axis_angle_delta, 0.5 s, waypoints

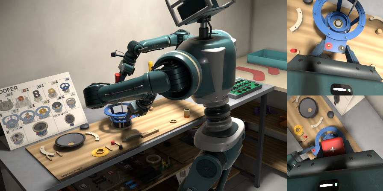R 516 -58 221, 35 35 -87, 71 -71 1, 42. L 388 13 93, 60 -22 -77, -34 -94 0, 63. Base. Camera -466 1262 776, 50 -79 -36, -86 -51 -6

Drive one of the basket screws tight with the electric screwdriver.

right position: 0.0 0.0 -1.1; rotation: 0.42 0.90 -0.16 0.3; gripper: 3.2
left position: 0.0 0.0 0.1; rotation: 0.31 0.56 -0.77 0.1; gripper: 5.4
base: 0.0 0.0 0.0
